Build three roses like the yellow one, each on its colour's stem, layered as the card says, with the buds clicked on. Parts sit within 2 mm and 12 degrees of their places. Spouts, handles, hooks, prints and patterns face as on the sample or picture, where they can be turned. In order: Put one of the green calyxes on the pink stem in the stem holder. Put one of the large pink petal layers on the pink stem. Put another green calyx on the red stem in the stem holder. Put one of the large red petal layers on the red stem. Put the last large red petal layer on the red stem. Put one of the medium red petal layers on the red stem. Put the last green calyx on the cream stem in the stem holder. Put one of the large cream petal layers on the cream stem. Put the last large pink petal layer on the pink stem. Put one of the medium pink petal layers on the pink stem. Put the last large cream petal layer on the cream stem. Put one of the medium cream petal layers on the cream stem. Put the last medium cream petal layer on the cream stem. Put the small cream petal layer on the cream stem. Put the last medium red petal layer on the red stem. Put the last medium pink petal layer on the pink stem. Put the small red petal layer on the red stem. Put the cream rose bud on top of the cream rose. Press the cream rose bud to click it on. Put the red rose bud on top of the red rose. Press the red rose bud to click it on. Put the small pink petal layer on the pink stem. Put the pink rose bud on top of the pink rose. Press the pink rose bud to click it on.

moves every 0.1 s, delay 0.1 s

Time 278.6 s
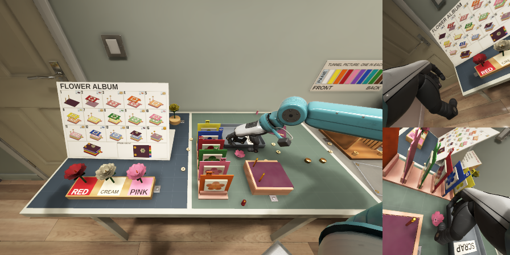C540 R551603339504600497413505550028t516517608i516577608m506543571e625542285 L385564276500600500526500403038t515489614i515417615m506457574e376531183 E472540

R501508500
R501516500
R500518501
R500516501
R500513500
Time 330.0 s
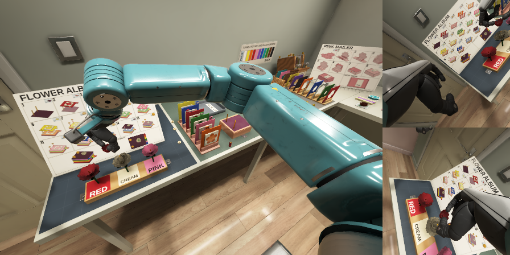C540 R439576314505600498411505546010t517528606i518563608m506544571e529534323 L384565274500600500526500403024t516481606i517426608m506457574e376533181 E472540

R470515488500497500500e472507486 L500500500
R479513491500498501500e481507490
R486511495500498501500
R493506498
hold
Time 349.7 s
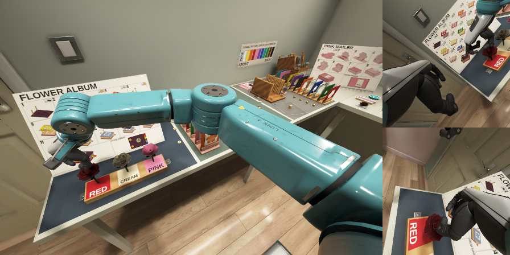C540 R418588309501600500403501525009t518530607i518564607m506544574e513541315 L384564274500600500526500403024t516481606i517426608m506457574e376533180 E472540

R500480500t500501499
R500489500
Rt499503497
hold
hold
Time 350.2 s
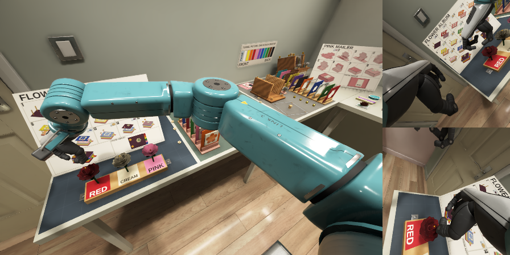C540 R418581309500600500403500525010t517529607i518564607m506544574e513538315 L384564274500600500526500403024t516481606i517426608m506457574e376533180 E472540

hold
R500500500
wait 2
R504491502500501500500
R511482505500502500500
R525477511500504500500
R538478516500506500500e535486518
R545479520500507500500e543487519
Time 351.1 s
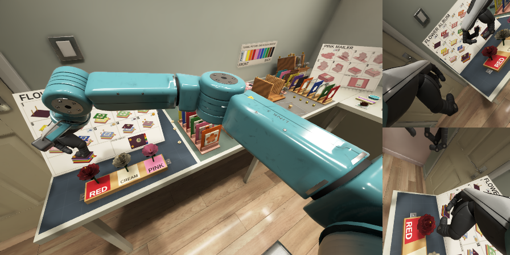C540 R423575311500600500404500528009t517530607i518564607m506544574e518535318 L384564274500600500526500403024t516481606i517426608m506457574e376533181 E472540

R548482520500508500500e543488516
R548484520500508499500
R549486521499508499500
R549487522499508499500
R549488521500508499500
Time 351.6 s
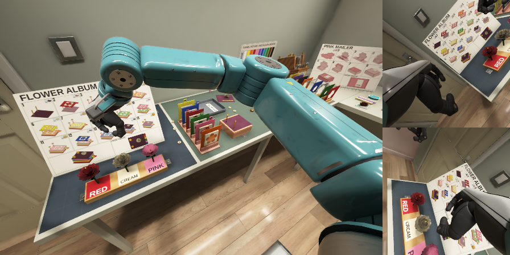C540 R448566322499600500409499541009t517530607i518564607m506544574e542530326 L384565274500600500526500403024t516481606i517426608m506457574e376533181 E472540

R549489521500508499500e546496502
R550489521500508500500e547497499
R550490522500508500500e546498496
R550491521500508499500e545498493
R550493521500508499500
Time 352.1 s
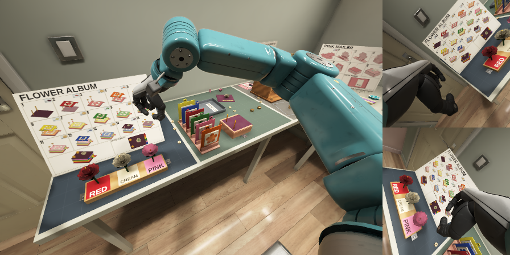C540 R477559334499600500417499556009t517530607i518564607m506544574e571529326 L384564274500600500526500403024t516481606i517426608m506457574e376533180 E472540

R550493521499508499500
R550495522499508499500
R550495522500508499500
R550496522500508500500
R549497521500508500500
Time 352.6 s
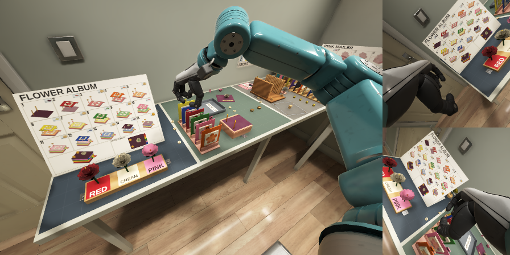C540 R501556345500600500425500566009t517530607i518564607m506544574e589531320 L384565274500600500526500403024t516481606i517426608m506457574e376533180 E472540

R543499518500507499500
R535500515500506499500
R525500511500504500500
R517501508500503500500
R509501504
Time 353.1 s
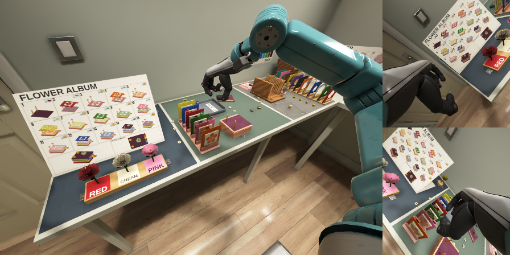C540 R522556353500600500433500574009t517530607i518564607m506544574e602534312 L384565274500600500526500403024t516481606i517426608m506457574e376533180 E472540

hold
hold
hold
B500498501
B501492504
B502484509
